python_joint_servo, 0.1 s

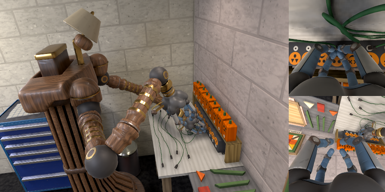R joints 79 91 -60 130 95 -92 -7, 570 -353 412, 42 11 -90, 44 84 31, 35, tips 0 -28 179, 27 0 178, 0 27 178, -27 0 178. L joints 36 56 -96 105 8 -71 25, 803 21 43, 78 -10 -62, -35 75 -56, 3, tips 0 15 176, 16 -5 176, 2 -8 172, -7 3 172. Torso joints 309. Base. Camera 364 -1204 986, 2 90 -44, 99 -7 -10
right.servo_j([1.374, 1.596, -1.039, 2.265, 1.655, -1.599, -0.125])
right.gripper.move(0.035)
right.move_thumb(0.000, -0.028, 0.179)
right.move_index(0.027, 0.000, 0.178)
right.move_middle(0.000, 0.027, 0.178)
right.move_ring(-0.027, 0.000, 0.178)
left.servo_j([0.628, 0.983, -1.669, 1.831, 0.144, -1.240, 0.434])
left.gripper.move(0.003)
left.move_thumb(0.000, 0.015, 0.176)
left.move_index(0.016, -0.005, 0.176)
left.move_middle(0.002, -0.008, 0.172)
left.move_ring(-0.007, 0.003, 0.172)
torso.move(0.309)
base.move(0.000, 0.000, 0.000)

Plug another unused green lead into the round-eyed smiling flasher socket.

right.servo_j([1.372, 1.596, -1.042, 2.262, 1.653, -1.599, -0.126])
right.gripper.move(0.036)
right.move_thumb(0.000, -0.027, 0.179)
right.move_index(0.027, 0.000, 0.179)
right.move_middle(0.000, 0.027, 0.179)
right.move_ring(-0.027, 0.000, 0.179)
left.servo_j([0.624, 0.984, -1.664, 1.810, 0.140, -1.224, 0.433])
left.gripper.move(0.000)
left.move_thumb(0.000, -0.001, 0.166)
left.move_index(-0.010, 0.000, 0.160)
left.move_middle(0.000, 0.009, 0.161)
left.move_ring(0.009, 0.000, 0.161)
